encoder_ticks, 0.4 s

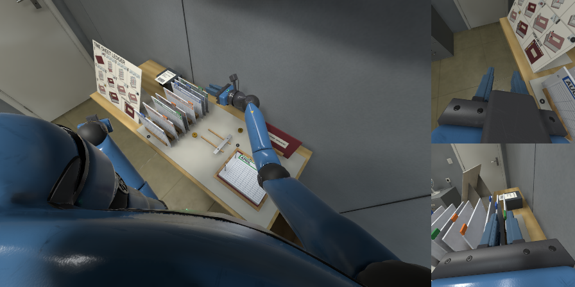R joints -24 38 61 -112 47 -68, 682 223 203, 37 91 -17, 93 -37 0, 17. L joints 55 0 135 0 -80 -15, 350 601 203, 47 67 -58, 70 -68 -21, 36. Torso joints 652. Base. Head 17 60. Camera 95 20 741, 48 14 -86, 29 -96 0
1772,2476,2741,776,2587,1269,17,2675,2049,3585,2051,1133,1874,36,652,0,0,2048,2237,2727

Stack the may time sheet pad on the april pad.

1755,2525,2564,888,2530,1104,17,2676,2049,3585,2051,1134,1874,36,652,0,0,2048,2237,2727
